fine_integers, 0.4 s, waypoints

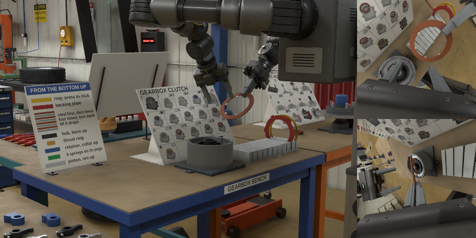R 438 -64 1069, 0 74 -67, -1 -67 -74, 2. L 440 77 1065, 0 -50 -87, -87 -43 25, 70. Camera -720 1420 1268, 71 -69 -16, -70 -71 0
43810,-6365,106929,-23029,50,79,205,44023,7652,106529,23074,-13384,3512,7003

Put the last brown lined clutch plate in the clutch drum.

43886,297,106129,-20972,-17,13,34,43995,7670,106410,23066,-13401,3495,7003
